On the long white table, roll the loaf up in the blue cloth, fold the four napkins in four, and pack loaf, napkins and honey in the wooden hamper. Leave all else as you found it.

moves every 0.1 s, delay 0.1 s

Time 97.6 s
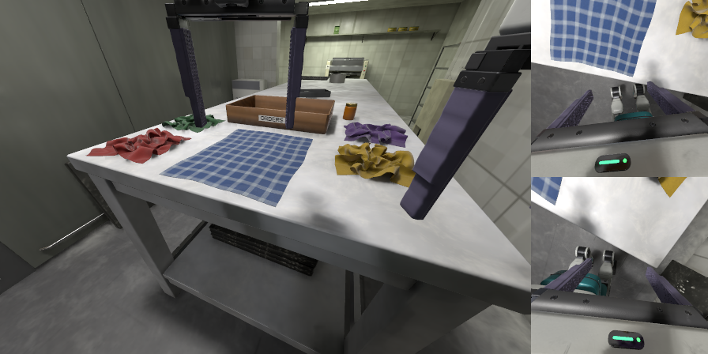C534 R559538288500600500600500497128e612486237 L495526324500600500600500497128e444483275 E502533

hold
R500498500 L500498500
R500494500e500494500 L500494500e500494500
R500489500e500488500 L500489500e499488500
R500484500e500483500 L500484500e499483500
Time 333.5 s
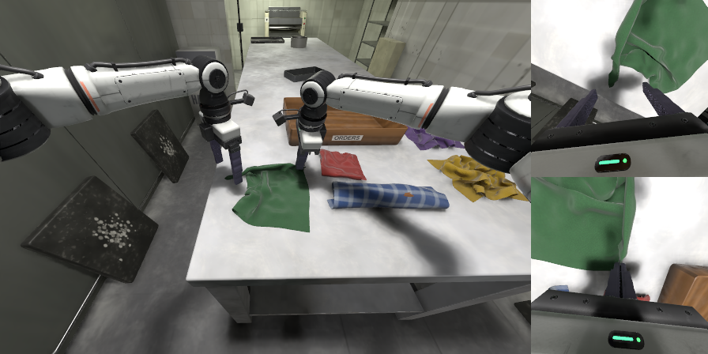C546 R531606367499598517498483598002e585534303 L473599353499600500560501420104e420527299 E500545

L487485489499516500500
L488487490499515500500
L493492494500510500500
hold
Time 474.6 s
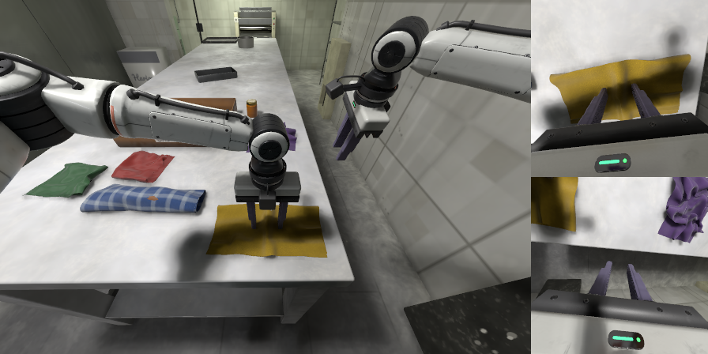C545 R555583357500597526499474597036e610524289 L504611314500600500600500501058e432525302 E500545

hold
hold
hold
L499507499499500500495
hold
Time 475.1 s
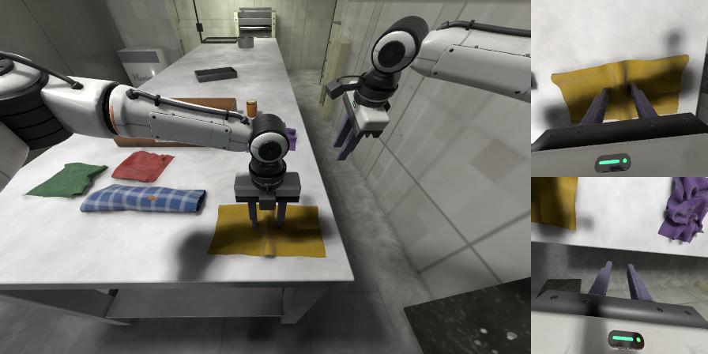C545 R555583357500597526499474597036e610524289 L504611314500600501600500501052e432525302 E500545

hold
L500506499
L500506499500500500493
hold
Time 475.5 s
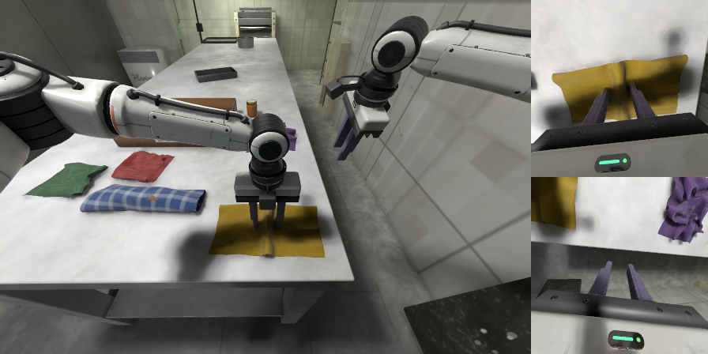C545 R555583357500597526499474597036e610524288 L504611314500600500600500501041e432525302 E500545

L499507499
L499507499499500500500
L499506499499500500492
hold
L499507499
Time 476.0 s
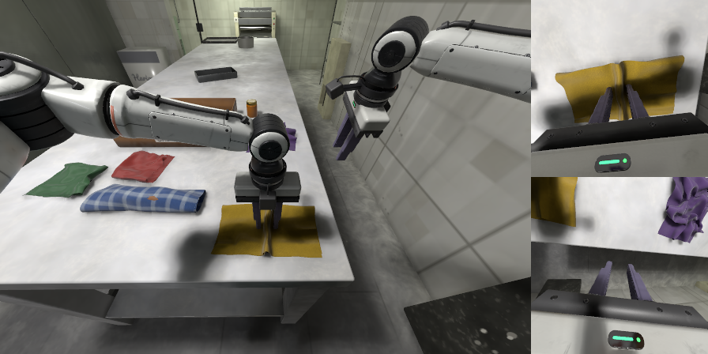C545 R555583357500597526499474597036e610524289 L504611314500600500600500501033e432525302 E500545

hold
L499507499499500500493
hold
hold
L499507499500500500500
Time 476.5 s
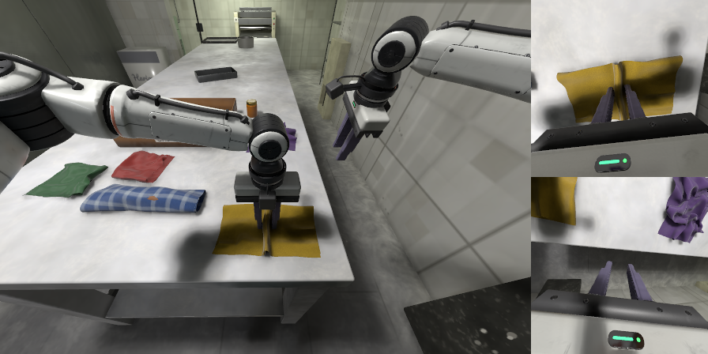C545 R555583357500597526499474597036e610524289 L504611314500600500600500501027e432526302 E500545

L499507499500500500492
hold
hold
hold
L500507499499500500493
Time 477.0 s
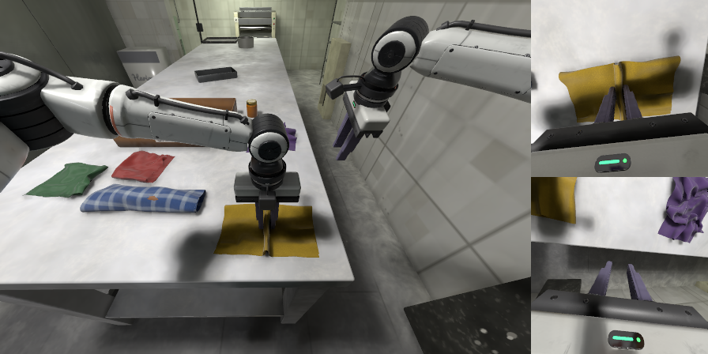C545 R555583357500597526499474597036e610524289 L504611314500600500600500501019e432525302 E500545

hold
hold
hold
L500507499500500500494
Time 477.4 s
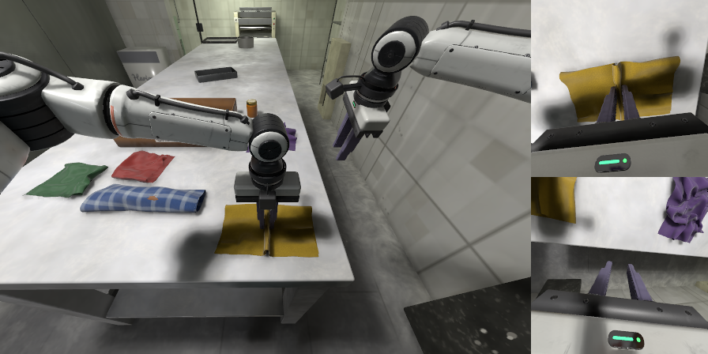C545 R555583357500597526499474597036e610524289 L504611314500600500600500501014e432526302 E500545

hold
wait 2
L500506499
L500506499499500500490
L500507499
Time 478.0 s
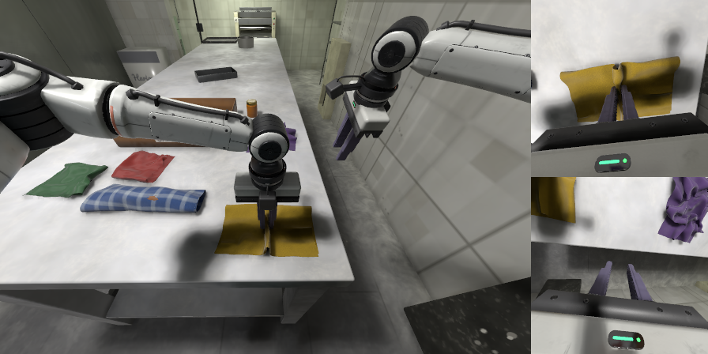C545 R555583357500597526499474597036e610524289 L504611314500600501600500501012e432525302 E500545

L500507499499500500504
L500507499500500500495
hold
hold
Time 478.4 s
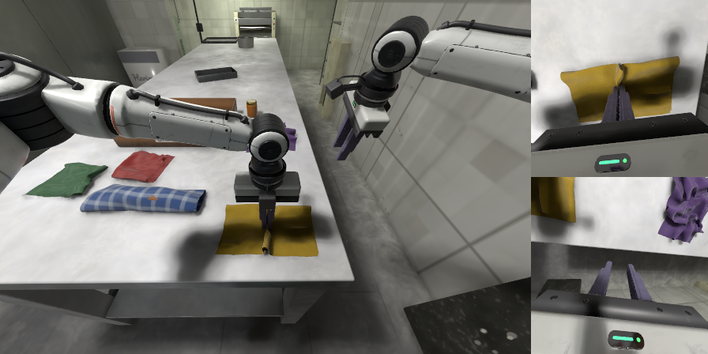C545 R555583357500597526499474597036e610524289 L504611314500600500600500501003e432526302 E500545

hold
hold
hold
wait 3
L500493500
